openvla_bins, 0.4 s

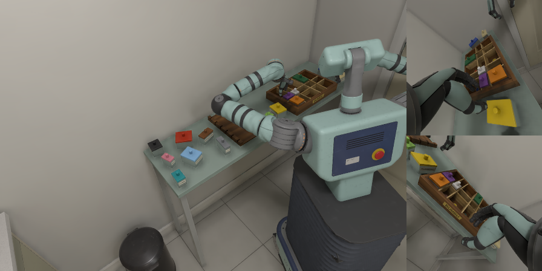R 698 -263 1382, 12 72 68, -57 -51 65, 35, tips 12 16 104, 20 64 105, 6 63 105. L 398 -222 1391, 12 73 67, -51 63 -58, 36, tips 13 -15 105, 20 -63 105, 6 -63 105. Base. Camera 978, -13 -72 -68

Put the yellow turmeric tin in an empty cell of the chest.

128 128 128 128 128 128 114 128 128 128 128 128 128 128 128 128 122 132 128 112 88 96 112 128 128 128 128 128 128 128 128 128 128 128 128
